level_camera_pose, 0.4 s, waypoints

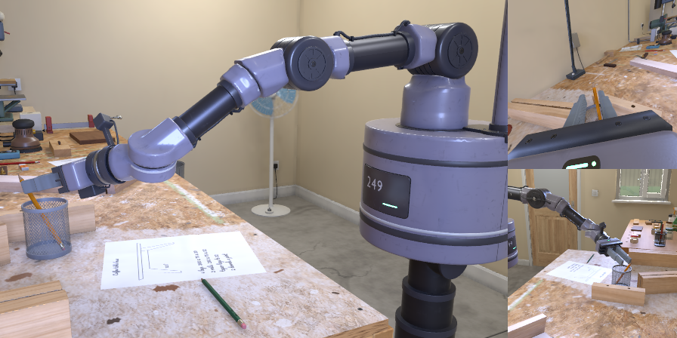R -407 233 896, -91 27 32, 33 0 94, 28. Camera 368, 0 22 98, 100 0 0
R398558474409527532533500594028

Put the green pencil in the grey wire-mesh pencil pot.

R399558474410529533534500594028
